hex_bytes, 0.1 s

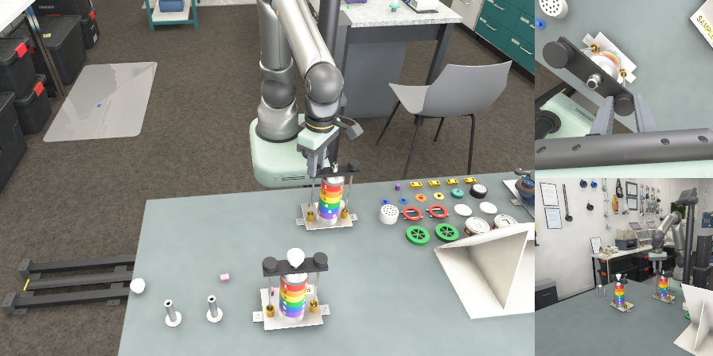R 114 591 702, 0 100 -1, -60 0 -80, 25. Camera 789, 0 66 75, 100 0 0

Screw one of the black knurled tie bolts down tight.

800800800800800800FED
